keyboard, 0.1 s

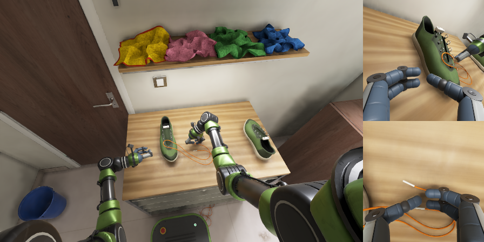R 87 885 479, 1 100 0, 95 -1 33, 6, tips 0 -11 127, 12 12 129, -12 11 129. L -193 824 400, 52 50 70, 85 -41 -33, 10, tips 0 14 130, 12 -13 130, -12 -13 130. Base. Camera 1787, 0 80 60, 100 0 0

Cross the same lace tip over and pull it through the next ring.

R> f4 x1 thumb 0 -2 1 index 0 2 1 middle 0 1 1
